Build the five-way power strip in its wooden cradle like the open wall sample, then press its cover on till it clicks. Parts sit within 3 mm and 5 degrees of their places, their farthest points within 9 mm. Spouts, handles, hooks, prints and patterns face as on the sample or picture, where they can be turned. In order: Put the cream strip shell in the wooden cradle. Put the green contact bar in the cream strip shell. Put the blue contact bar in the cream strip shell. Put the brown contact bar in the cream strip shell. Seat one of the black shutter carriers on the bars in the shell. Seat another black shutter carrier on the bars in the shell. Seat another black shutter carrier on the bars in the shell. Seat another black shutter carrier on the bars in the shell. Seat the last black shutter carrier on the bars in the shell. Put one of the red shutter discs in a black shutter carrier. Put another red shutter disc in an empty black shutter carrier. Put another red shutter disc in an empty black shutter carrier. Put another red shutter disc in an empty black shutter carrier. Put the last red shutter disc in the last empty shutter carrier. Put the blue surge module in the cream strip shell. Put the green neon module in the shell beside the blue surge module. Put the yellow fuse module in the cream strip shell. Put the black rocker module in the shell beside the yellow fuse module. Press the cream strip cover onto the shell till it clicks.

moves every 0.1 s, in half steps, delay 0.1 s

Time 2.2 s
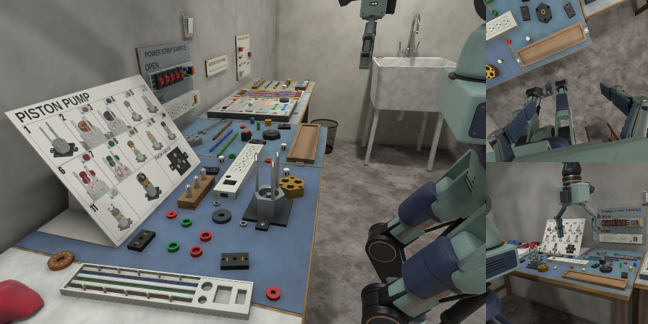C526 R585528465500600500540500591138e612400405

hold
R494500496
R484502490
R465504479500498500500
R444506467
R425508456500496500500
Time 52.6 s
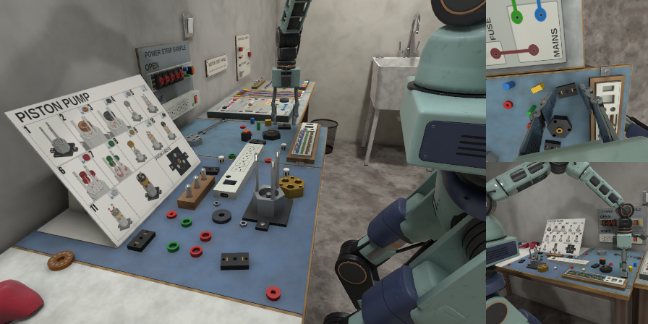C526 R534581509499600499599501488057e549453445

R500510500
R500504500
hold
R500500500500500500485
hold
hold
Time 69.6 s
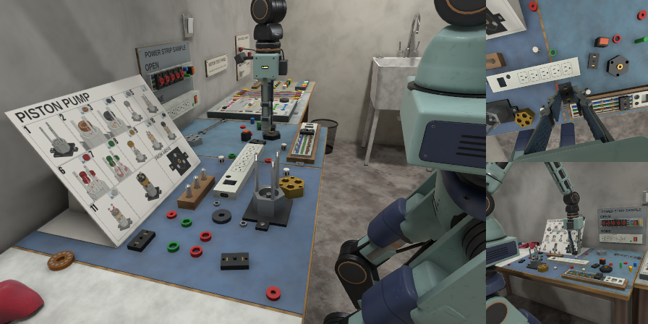C526 R516561447499600499524501597028e553418416

R593510550500506500500
R590518548500506500500
R578530542
R554542529501502497500
R530546516
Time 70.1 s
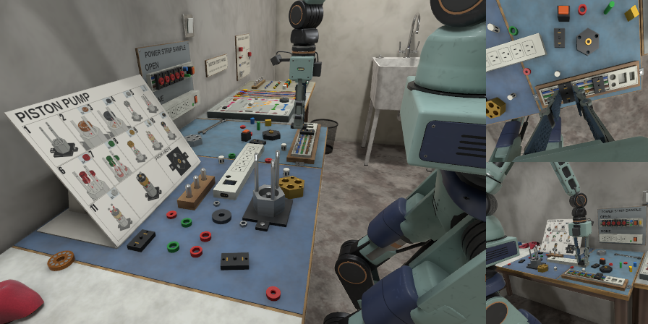C526 R541566461498600499528501596028e565420425

R512538505
R503524501
R500512500
hold
hold
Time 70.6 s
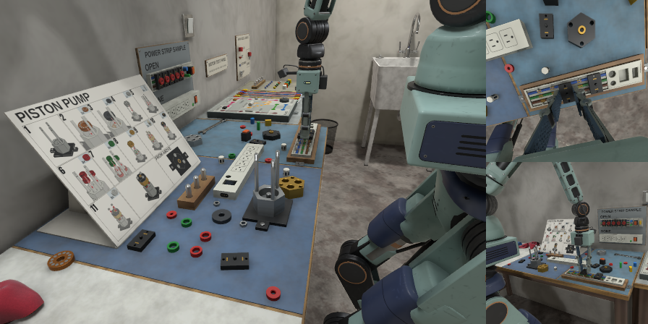C526 R545574463500600500529500596028e564425431

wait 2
R500502500
R498504501
R498508501
R500510500
R500508500
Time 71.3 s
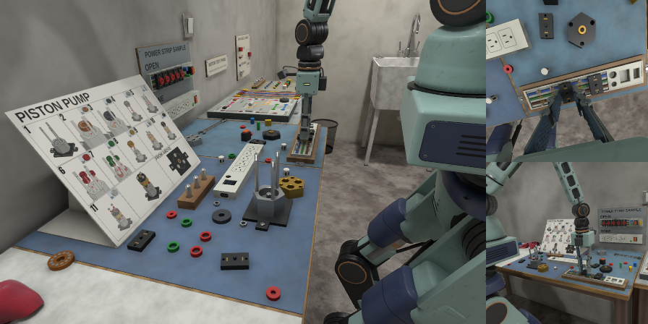C526 R544576463500600500529500596028e563426432

R500506500
R500506500
R500506500
R500504500
hold
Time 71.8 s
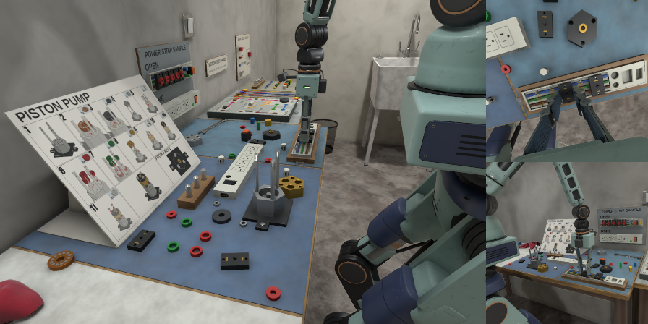C526 R544577463500600500529500596028e563427433

hold
R500500500
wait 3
R500500500500500500510
R500500500500500500506
hold
hold
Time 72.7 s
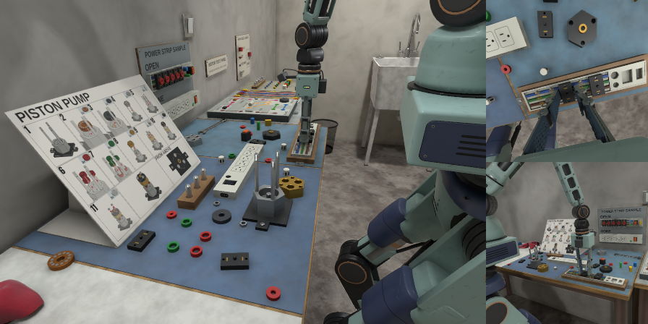C526 R544577463500600500529500596035e563427433

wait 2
R500488500
R498474501500502500505
R490450503
R476434505499504498500
R443444516497512495500
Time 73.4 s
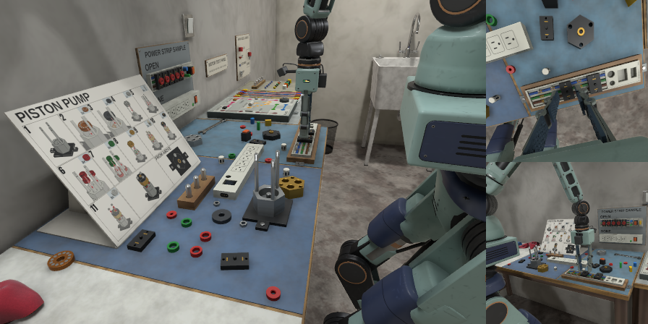C526 R544571463500600500530500595040e564423429

R412468525496518491500
R394486529495520489500
R391494528495520489500
R396500528496520491500
R404510527497518493500
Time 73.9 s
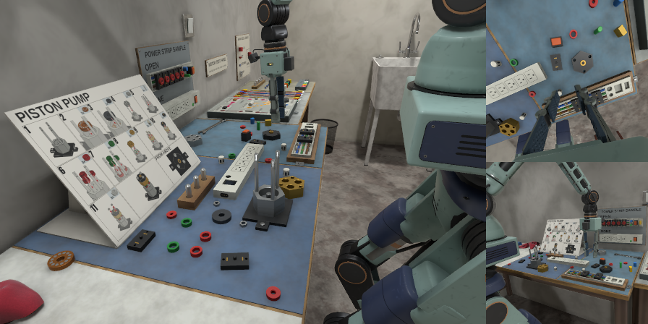C526 R521562469507600496544501590040e550427426

R434530519497512495500
R469546509499508498500
R490542503
R497526499
R501512497
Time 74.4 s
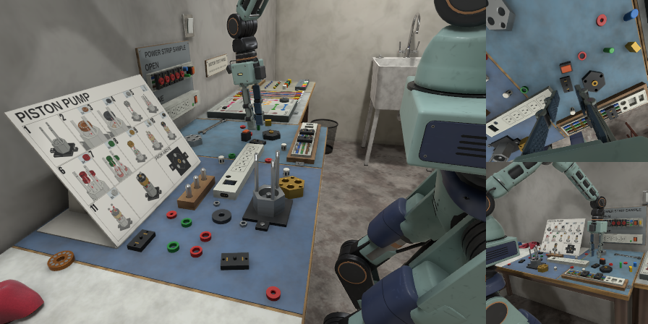C526 R506570473511599492554501584040e539440430

R502504499
hold
hold
hold
R502508499
R502516499
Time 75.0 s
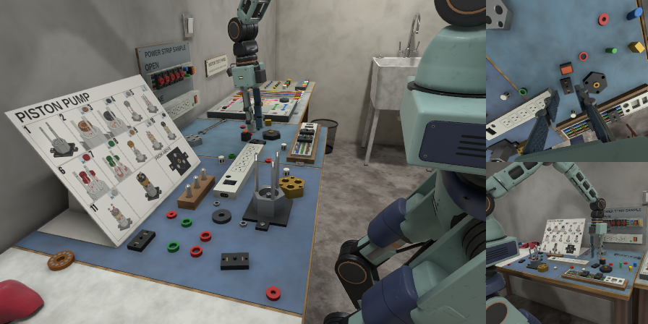C526 R506572473511599492554501584040e539441430

R504526498
R504532498
R504534498
R504532498
R504524498
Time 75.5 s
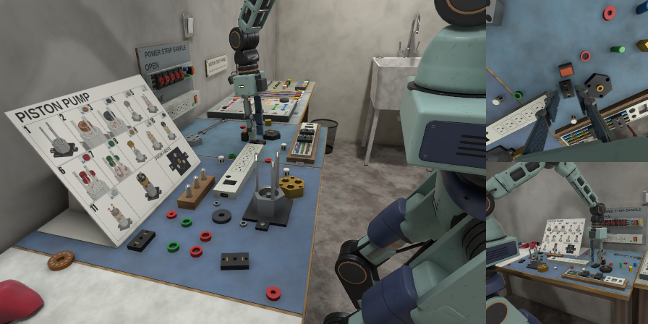C526 R507579472511599492554501584040e537445432

R502516499
hold
hold
R500500500500500500480
hold
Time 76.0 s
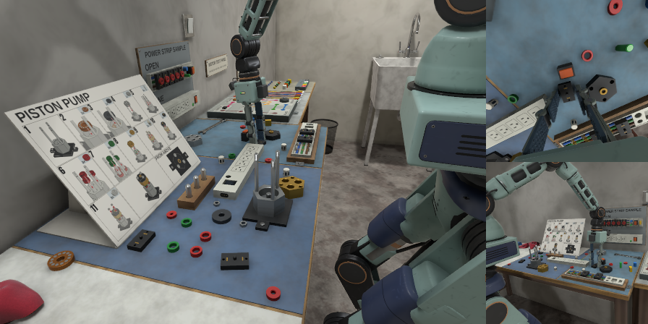C526 R507582472511599492554501584040e537447433

R500500500
hold
hold
hold
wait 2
R498488501
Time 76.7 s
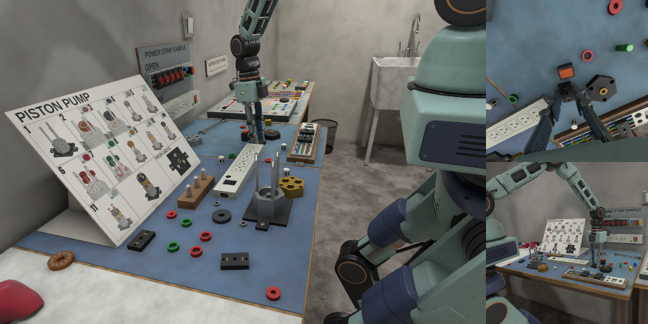C526 R507582472511599492554501584028e537447433

R496472502
R496448502
R500430500499498498500
R517424485499494498500
R540434467500490500500
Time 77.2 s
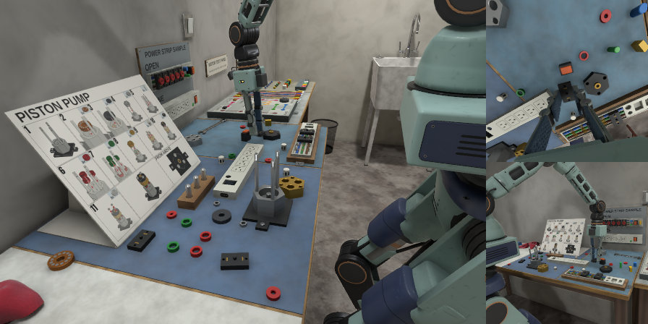C526 R507572472511599492553501585028e539441430

R562458450500484500500
R579482437499482498500
R584498430497482499500
R583504433497482499500
R579512437499482498500
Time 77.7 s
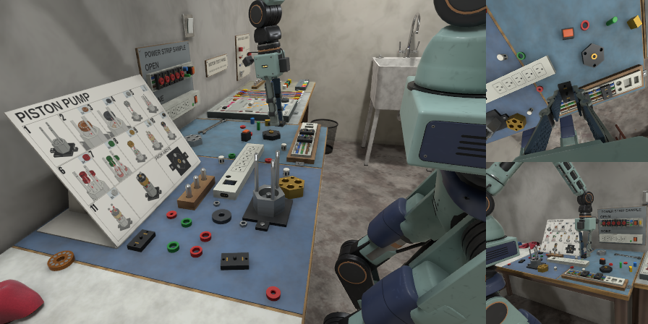C526 R524562458511599495541500591028e549424421

R569524444499484498500
R544538463500490500500
R523548482
R508542494499498498500
R501526497
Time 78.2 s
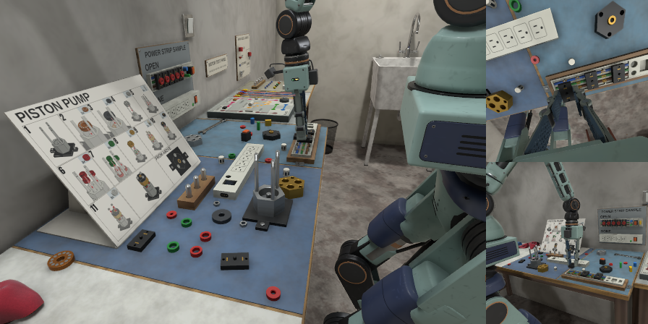C526 R539570447512599496530500595028e552421420

R498510501
hold
R500500500
hold
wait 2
R500504500
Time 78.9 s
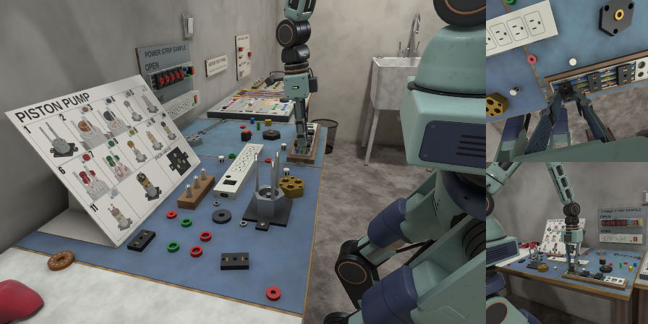C526 R539574446512599496529500596028e550424422

R500508500
R500510500
R500510500
R500510500
R500508500
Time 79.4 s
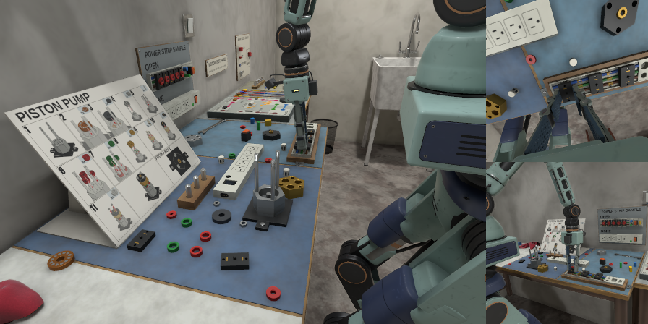C526 R539576446513599496529500596028e549425423

R500508500
R500506500
hold
hold
R500502500500500500510
R500502500500500500506
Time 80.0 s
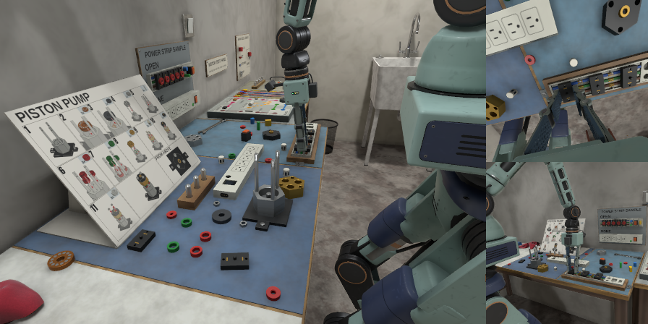C526 R539577446512599496529500596028e549426424

hold
hold
hold
hold
hold
hold
